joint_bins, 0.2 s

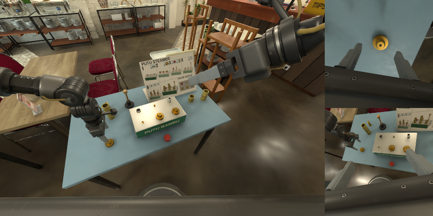R joints 147 47 -97 144 -47 11 -13, 383 -117 481, 45 58 -68, 68 -71 -16, 110. L joints 103 43 -124 126 -64 -6 -85, 415 294 104, 0 0 -100, -96 -28 0, 70. Torso joints 736. Base. Camera 127 -1 647, 65 0 -76, -1 -100 0

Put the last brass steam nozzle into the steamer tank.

128 128 128 128 128 129 128 255 119 131 129 127 129 120 150 162 127 128 128 128
